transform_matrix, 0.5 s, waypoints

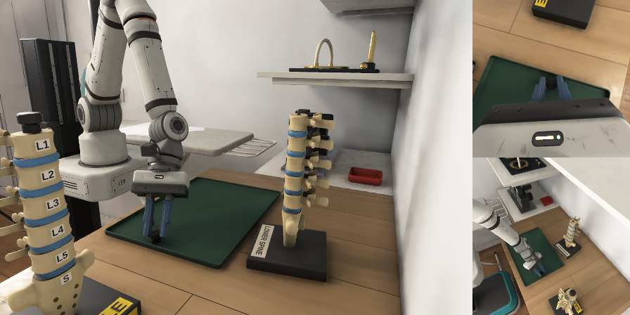R 496 -268 848, 22 -53 -82, -92 -38 0, 22. Camera 875 -694 1163, -41 87 -28, 90 43 1
matrix: 0.315 -0.924 0.219 0.496 -0.755 -0.384 -0.532 -0.268 0.575 0.002 -0.818 0.848; gripper: 0.022

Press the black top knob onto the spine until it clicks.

matrix: 0.320 -0.902 0.288 0.501 -0.744 -0.428 -0.513 -0.267 0.586 -0.050 -0.809 0.896; gripper: 0.000
